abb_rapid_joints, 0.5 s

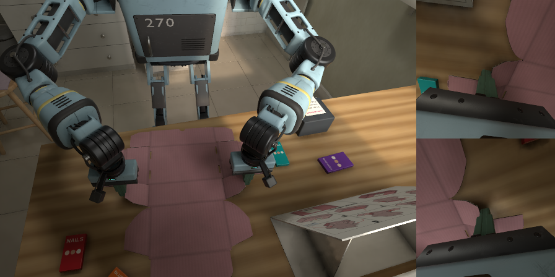R joints 94 27 -82 74 72 -83 46, 580 -180 31, 0 -1 -100, 0 -100 1, 0. L joints 94 27 -82 74 72 -84 47, 577 179 31, -1 1 -100, 1 -100 -1, 0. Torso joints 415. Base. Camera 945 0 683, -63 10 -77, 11 99 3
T_ROB_R: MoveAbsJ [94.0,27.1,-81.7,73.7,71.6,-83.3,46.3], vmax, fine, tool0;
T_ROB_R: g_MoveTo 0.0;
T_ROB_L: MoveAbsJ [93.9,27.1,-81.6,73.9,71.8,-83.8,47.0], vmax, fine, tool0;
T_ROB_L: g_MoveTo 0.0;
Set_torso [415.0];
Set_base [0.0,0.0,0.0];

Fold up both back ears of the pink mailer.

T_ROB_R: MoveAbsJ [96.1,23.0,-80.6,74.3,72.1,-86.6,50.2], vmax, fine, tool0;
T_ROB_R: g_MoveTo 0.3;
T_ROB_L: MoveAbsJ [96.7,23.3,-81.7,74.9,73.2,-86.3,51.4], vmax, fine, tool0;
Set_base [0.0,0.1,0.0];
